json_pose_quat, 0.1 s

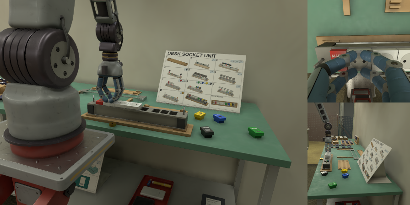R 625 15 90, 1 1 -100, 1 -100 -1, 5, tips 19 -10 146, 18 11 146, -18 10 146, -18 -10 146. Base. Camera -65 -368 322, 91 27 -30, 30 -95 4
{"arm": {"position": [0.625, 0.015, 0.090], "rotation": [0.003, -1.000, -0.004, -0.003], "gripper": 0.005, "thumb": [0.019, -0.010, 0.146], "index": [0.018, 0.011, 0.146], "middle": [-0.018, 0.010, 0.146], "ring": [-0.018, -0.010, 0.146]}, "base": [0.000, 0.000, 0.000]}

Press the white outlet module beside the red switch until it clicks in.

{"arm": {"position": [0.626, 0.015, 0.080], "rotation": [0.001, -1.000, -0.003, 0.000], "gripper": 0.000, "thumb": [0.019, -0.002, 0.143], "index": [0.018, 0.000, 0.141], "middle": [-0.018, 0.000, 0.141], "ring": [-0.018, 0.000, 0.141]}}
